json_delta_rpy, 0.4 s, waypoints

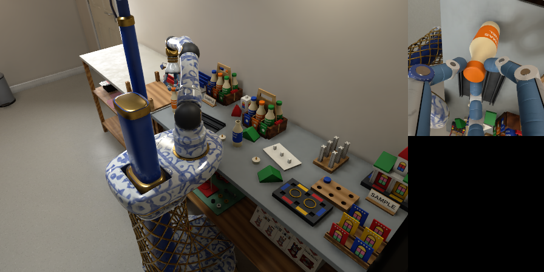R 298 500 157, -20 -20 -96, 94 -30 -13, 28, tips 0 -23 147, 18 11 146, -19 11 147. Base. Camera -468 -823 947, 47 64 -60, 79 -61 -4

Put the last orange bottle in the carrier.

{"arm": {"position": {"x": -0.3, "y": -1.0, "z": -0.1}, "rotation": {"roll": -0.2, "pitch": -0.1, "yaw": 0.0}, "grip": 0.07, "thumb": {"thumb_x": 0.0, "thumb_y": 16.3, "thumb_z": -6.8}, "index": {"index_x": -19.3, "index_y": -10.8, "index_z": -10.7}, "middle": {"middle_x": 20.6, "middle_y": -12.1, "middle_z": -10.9}}, "base": {"forward": 0.0, "left": 0.6, "turn_left": 0.0}}
